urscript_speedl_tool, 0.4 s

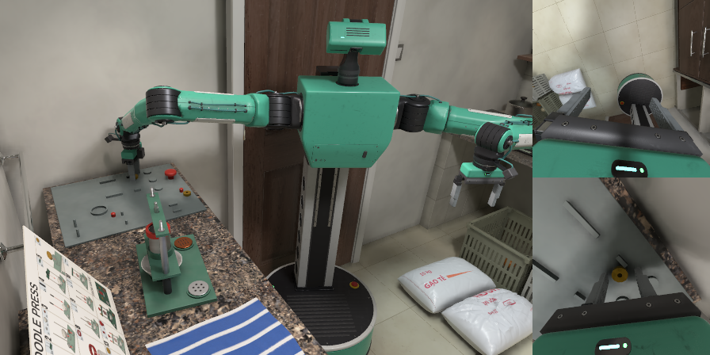R -499 785 1451, 0 100 1, 3 0 100, 49. L 639 625 1045, 0 100 0, -100 0 -7, 110. Base. Camera 814, 2 47 88, 100 -3 0

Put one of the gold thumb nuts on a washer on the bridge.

speedl(in_tool([0.000, 0.000, 0.010, 0.00, 0.00, 0.00]), a=5) # right
rq_move(141) # right
speedl(in_tool([0.000, 0.000, 0.000, 0.00, 0.00, 0.00]), a=5) # left
rq_move(0) # left
set_base([0.000, 0.000, 0.000])
